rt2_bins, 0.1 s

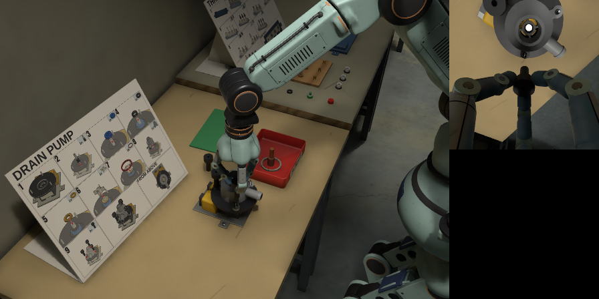R 366 383 156, 0 0 -100, -97 -24 0, 21, tips 0 -19 146, 16 9 146, -16 9 146. Base. Camera -73 1094 976, 42 -63 -65, -83 -56 1

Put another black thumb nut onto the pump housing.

0 129 127 124 129 128 137 244 128 128 128 128 128 128 128 128 128 128 128 128
